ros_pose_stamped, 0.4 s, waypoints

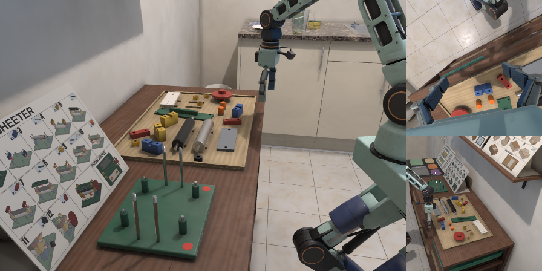R 280 -456 104, 0 -1 -100, 47 88 -1, 138. Base. Camera 640 784 548, -8 -90 -44, -100 10 -1
pose: {position: {x: 0.2804, y: -0.4562, z: 0.1035}, orientation: {x: -0.244, y: -0.970, z: 0.004, w: 0.000}}
gripper: {position: 0.1380}
base: {forward: 0.0000, left: 0.0000, turn_left: 0.000}

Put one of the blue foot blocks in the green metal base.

pose: {position: {x: 0.2815, y: -0.4560, z: 0.1043}, orientation: {x: -0.244, y: -0.970, z: 0.003, w: -0.004}}
base: {forward: 0.0792, left: -0.0369, turn_left: 0.001}
